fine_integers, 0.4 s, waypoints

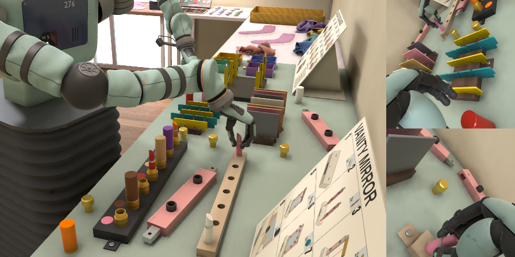R 524 183 56, 0 0 -100, 91 41 0, 8, tips 13 27 104, 21 48 105, 5 47 105. L 207 432 87, 0 0 -100, -90 43 0, 49, tips 13 -8 104, 20 -70 106, 5 -70 105. Base. Camera 889 -613 513, -48 76 -43, 84 54 1
52360,18269,5597,17072,26358,-44,831,1251,2660,10430,2067,4797,10527,544,4705,10490,20731,43174,8685,16700,-26609,51,4901,1282,-846,10434,2030,-6995,10563,526,-7018,10543,0,0,0

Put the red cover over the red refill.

52404,18110,7099,17072,26361,-47,0,1356,3374,10217,1942,4352,10377,458,4323,10294,20724,43174,8689,16702,-26612,55,4930,1280,-840,10508,2026,-7001,10561,522,-7013,10571,-2,16,3
